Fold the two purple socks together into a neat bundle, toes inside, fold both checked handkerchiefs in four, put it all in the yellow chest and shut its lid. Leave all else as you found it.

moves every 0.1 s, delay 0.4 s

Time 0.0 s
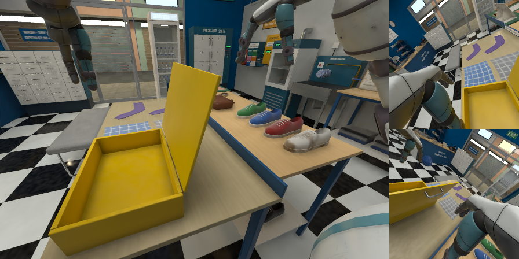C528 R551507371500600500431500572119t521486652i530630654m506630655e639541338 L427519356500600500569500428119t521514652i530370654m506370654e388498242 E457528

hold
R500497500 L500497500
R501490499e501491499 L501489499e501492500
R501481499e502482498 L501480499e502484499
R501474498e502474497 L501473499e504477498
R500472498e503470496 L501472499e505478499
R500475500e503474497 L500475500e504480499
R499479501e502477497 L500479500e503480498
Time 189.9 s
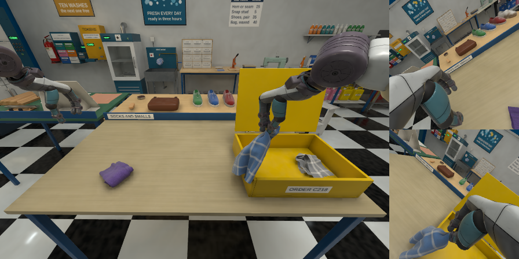C531 R567568362500600500477500597000t520543652i533560654m507559653e662521263 L371569389500600500501500400060t521482653i534402654m509401654e340528254 E500532

R499545489
R499538492e502509498
R500530503499500500500e498502505
R500525515497500500500e494501516
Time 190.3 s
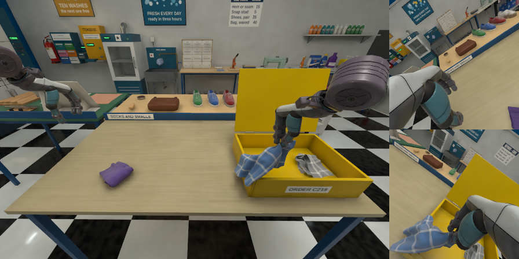C531 R578580357499600500495500600000t520543652i533560654m507559653e667530255 L371569389500600500501500400060t521482653i534402654m509401654e340528254 E500532

R500524524496500500500e491500522
R499524527497500500500
R500525527497500500500
R500521527497500500500
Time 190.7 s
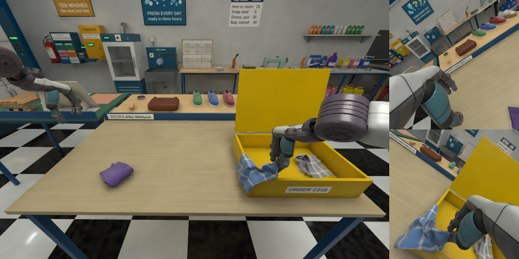C531 R578596355500600499499501600000t520543652i533560654m507559653e668533256 L371569389500600500501500400060t521482653i534402654m509401654e340528254 E500532

R500521527497500500500
R500521527497500500500
R500521529497500500500
R500520529497500500500e485501525
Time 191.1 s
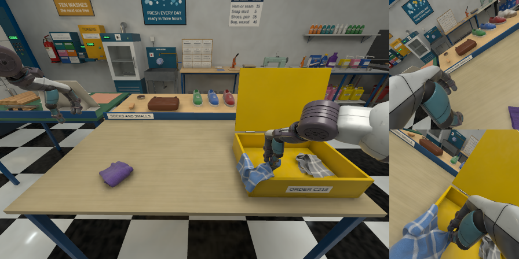C531 R578606364500600494499506600000t520543652i533560654m507559653e664533265 L371569389500600500501500400060t521482653i534402654m509401654e340528254 E500532

R500517527498500500500e484500524
R499514524498500500500e487501519
R500512519498500500500e489503516
R500509515498500500500m501492496
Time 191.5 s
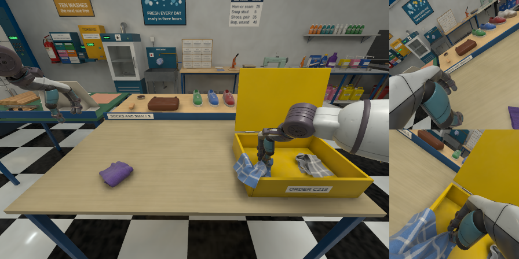C531 R578615376500599488499512599000t520543652i533560654m507559653e658535276 L371568389500600500501500400060t521482653i534402654m509401654e340528254 E500532

R501506508t502514496i499497499m501499498
Rt501501499i501511501m502514501
Rt500492501i501521501m500519501
Rt500488501i501521501m500517501
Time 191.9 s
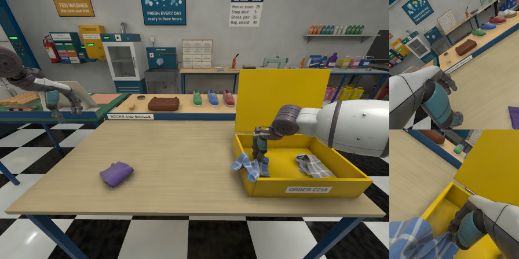C531 R578622386500599483499517599000t521542652i533560654m507558653e651536286 L371569389500600500501500400060t521482653i534402654m509401654e340528254 E500532

R500500500i500516500m500513501
Rt500496501i500506500
hold
hold
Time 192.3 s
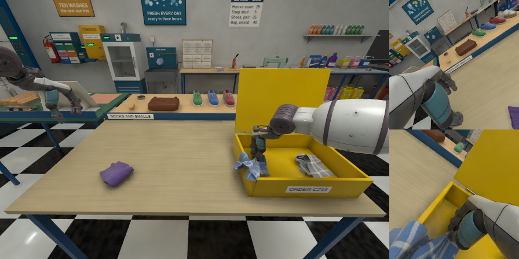C531 R578623388500598483499517598008t522542652i533569655m509571654e651536286 L371569389500600500501500400060t521482653i534402654m509401654e340528254 E500532

Rt500501500
hold
hold
hold
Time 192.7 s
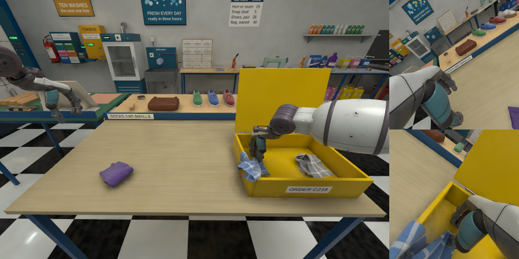C531 R578623388500599483499517599031t521532654i534584655m509583655e651536286 L371569389500600500501500400060t521482653i534402654m509401654e340528254 E500532

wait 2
R500495500501500500500
R500491499503500500500t500497500i500503500m500503500
R500490495504500500500t500493500i500506500m500507500
R500493491504500500500t500493500i500506500
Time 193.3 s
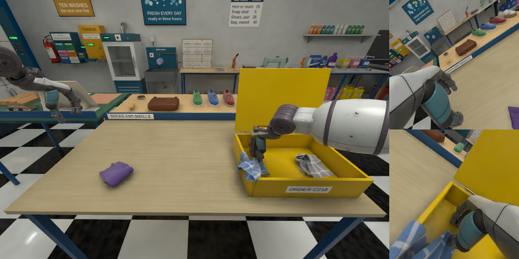C531 R578623388500599483499517599031t522533654i534584655m509584655e651536286 L371569389500600500501500400060t521482653i534402654m509401654e340528254 E500532

R499498490504500500500
R499504490504500500500
R499509493504500500500
R499511496504500500500
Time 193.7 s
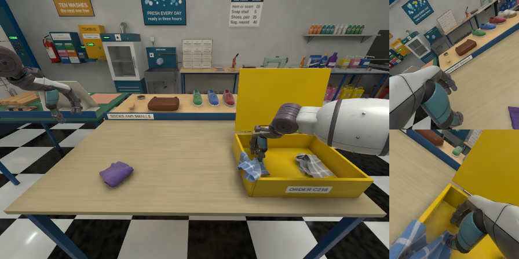C531 R578620387500599487499513599040t521528654i534588655m509588655e652536284 L371569389500600500501500400060t521482653i534402654m509401654e340528254 E500532

R500512498504500500500e502502497
R500512499504500500500e502503497
R500509499504500500500 Le500501500
R500508499503500500500e502505498
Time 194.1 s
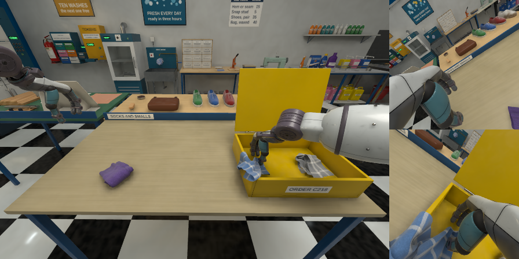C531 R577622383500600493499507600045t521525654i534590655m509590655e655537280 L371569389500600500501500400060t521482653i534402654m509401654e340528254 E500532

R500507499i500501500
Rt500506500i500495500m500496500
R500507500500500500500i500494500m500495500
Ri500494500m500495500
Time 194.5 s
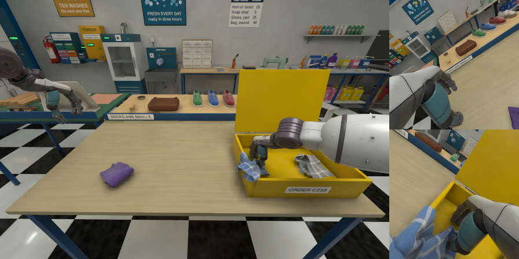C531 R577625384500600499499501600044t521526654i534590655m509590655e656539279 L371569389500600500501500400060t521482653i534402654m509401654e340528255 E500532

Rt501501499i500492499m500495500
Ri500493500m500495500
Ri500493500m500495500
Rt501501500i500493499m500495500
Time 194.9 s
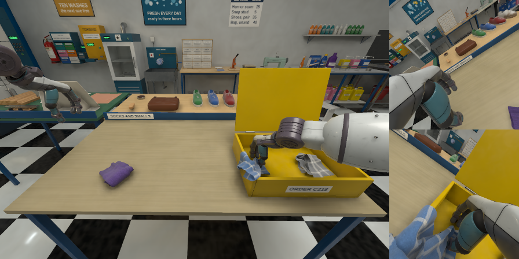C531 R577624383500600500499500600040t520527654i534587655m509586655e657539279 L371568389500600500501500400060t521482653i534402654m509401654e340528254 E500532

Ri500491499m500495500
Rm500495500
Ri499492499m500495500
Ri499491499m500495500
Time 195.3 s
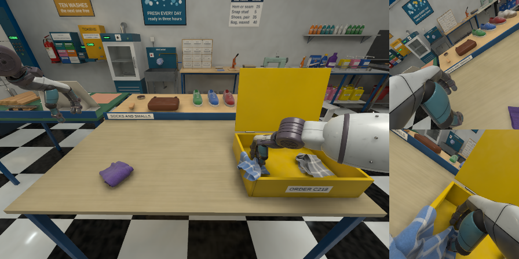C531 R577624384500600501500499600035t521526653i534583656m509580655e657539279 L371568389500600500501500400060t521482653i534402654m509401654e340528254 E500532

Rm500495500
Ri499490499m500495500
Ri499489498m500494499
Ri499488498m500494500
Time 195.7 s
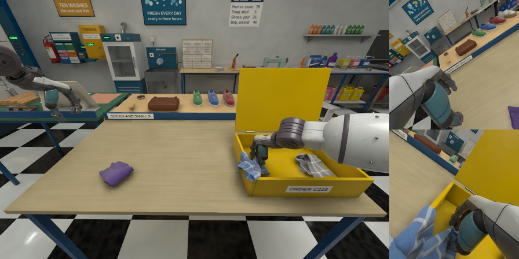C531 R577624384500600501500499600030t521526653i534579656m509574655e657539279 L371568389500600500501500400060t521482653i534402654m509401654e340528254 E500532

Ri499487498m500495500
Ri499487498m500495500
Ri499486497m500496500
Rt501512499i497487496m500496498
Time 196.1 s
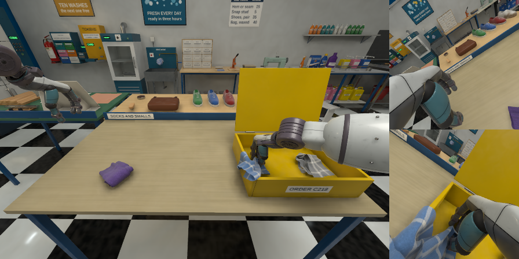C531 R577624384500600502500498600025t521526653i535576657m509567654e657539278 L371568389500600500501500400060t521482653i534402654m509401654e340528254 E500532

Rt501521496i496484494m499493495
Rt502527493i495483493m498489494
Rt502522494i497489496
hold
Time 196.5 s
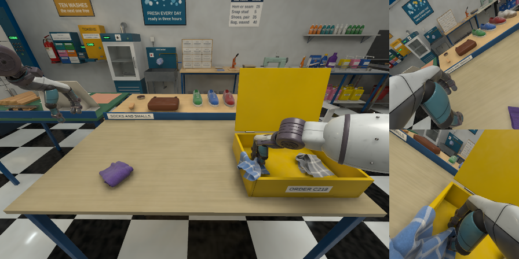C531 R577624384500600502500498600018t521527653i536569657m509562655e657539278 L371568389500600500501500400060t521482653i534402654m509401654e340528254 E500532

Rt502517495i499493497
Rt502518495i499492497
Rt502519495
hold
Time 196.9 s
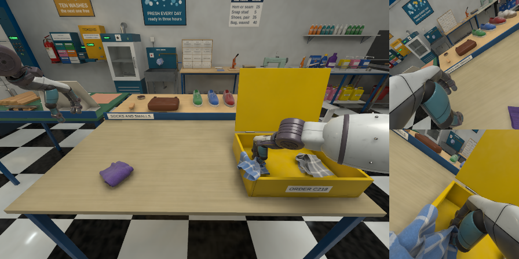C531 R577625383500600500499500600000t521540651i532557653m507556652e657539279 L371568389500600500501500400060t521482653i534402654m509401654e340528255 E500532

Rt502519494
hold
Rm501494497
R501504501
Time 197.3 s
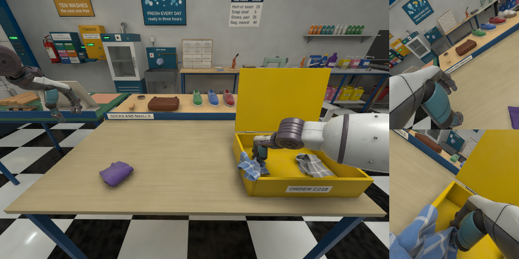C531 R577624383500600500499500600000t521541652i533556653m507556652e657539279 L371568389500600500501500400060t521482653i534402654m509401654e340528255 E500532

R501496501t502520494
R501486501
R500473500
R498463498e503486495
R495455497e501481495
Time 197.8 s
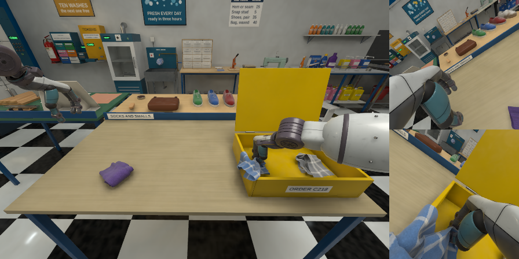C531 R577624383500600499499501600000t521541652i533556653m509556652e656539279 L371568389500600500501500400060t521482653i534402654m509401654e340528255 E500532

R492450496
R490451494
R488450494e499482498
R486451494e496479501
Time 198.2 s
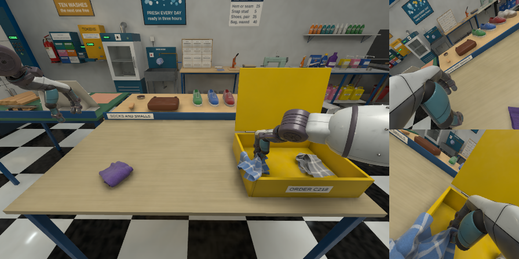C531 R577615383500600500499500600000t522541652i533557653m510557653e657536277 L371568389500600500501500400060t521482653i534402654m509401654e340528254 E500532

R483452493e494480504
R478455493e491481508
R473456494e488478511
R470460494e485479514
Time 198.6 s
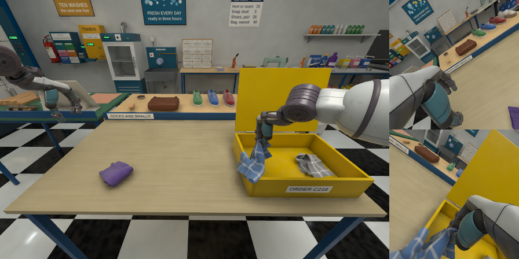C531 R573595381500600500499500600000t522541652i533557653m510557653e657529275 L371569389500600500501500400060t521482653i534402654m509401654e340528254 E500532

R467461494e483477515
R466462493
R465462493
R462467493
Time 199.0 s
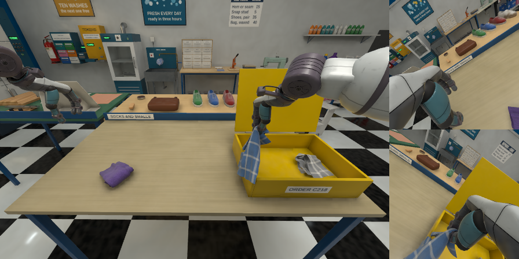C531 R564576378500600500499500600000t522541652i533557653m510557653e654521278 L371569389500600500501500400060t521482653i534402654m509401654e340528254 E500532

R458471495e473476520
R454479495e470476521
R451485495e469479522
R450490496e466483524
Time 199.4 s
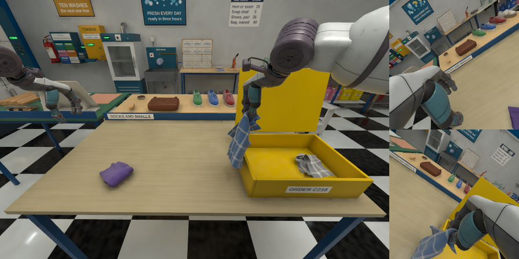C531 R549558375500600500499500600000t522541652i533557653m510557653e644510286 L371569389500600500501500400060t521482653i534402654m509401654e340528254 E500532

R450492497e464484524
R454495497e465485521
R459495497
R467496497
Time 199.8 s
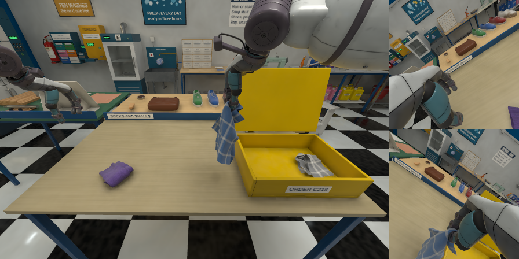C531 R532550373500600500499500600000t522541652i533557653m510557653e635502293 L371569389500600500501500400060t521482653i534402654m509401654e340528254 E500532

R476497498
R488499499
hold
R500500500
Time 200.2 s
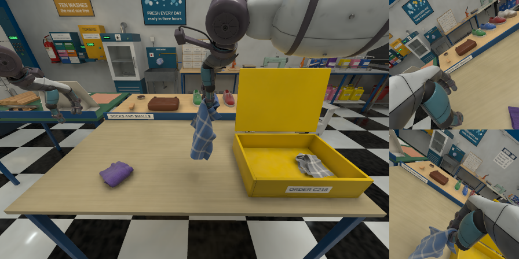C531 R513547371500600499499501600000t522541652i533557653m510557653e620496301 L371569389500600500501500400060t521482653i534402654m509401654e340528254 E500532

hold
hold
R500500500
R500500500
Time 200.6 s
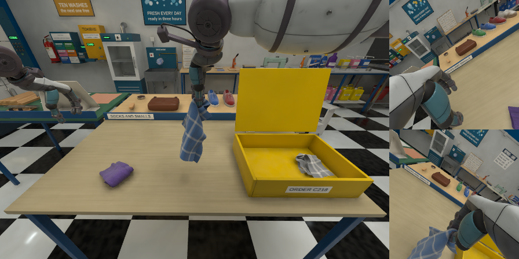C531 R506546371500600500499500600000t522541652i533557653m510557653e615495304 L371569389500600500501500400060t521482653i534402654m509401654e340528254 E500532

hold
hold
hold
hold
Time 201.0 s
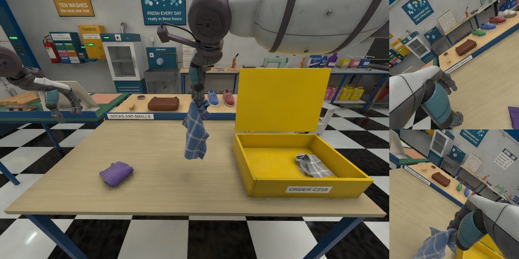C531 R506546371500600500499500600000t522541652i533557653m510557653e615495304 L371569389500600500501500400060t521482653i534402654m509401654e340528254 E500532

hold
hold
hold
hold
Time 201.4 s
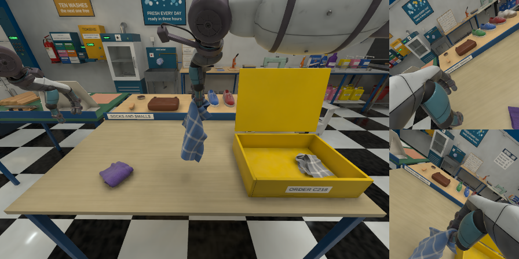C531 R506546371500600500499500600000t522541652i533557653m510557653e615495304 L371569389500600500501500400060t521482653i534402654m509401654e340528254 E500532

hold
hold
hold
hold
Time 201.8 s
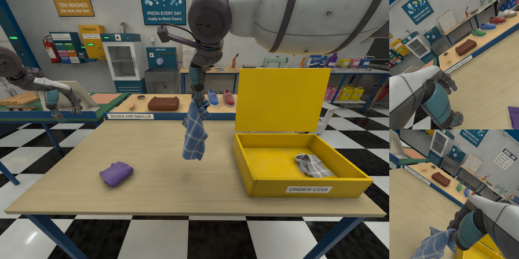C531 R506546371500600500499500600000t522541652i533557653m510557653e615495304 L371569389500600500501500400060t521482653i534402654m509401654e340528254 E500532

hold
hold
hold
hold
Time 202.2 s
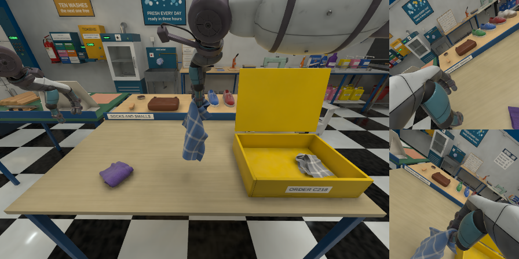C531 R506546371500600500499500600000t522541652i533557653m510557653e615495304 L371569389500600500501500400060t521482653i534402654m509401654e340528254 E500532

hold
hold
hold
hold
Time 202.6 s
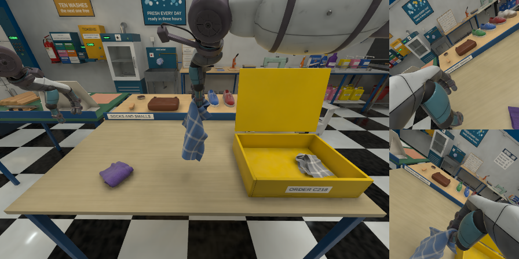C531 R506546371500600500499500600000t522541652i533557653m510557653e615495304 L371569389500600500501500400060t521482653i534402654m509401654e340528254 E500532

hold
R496511495
R493523491500499500500e499506504
R490535487e497508506
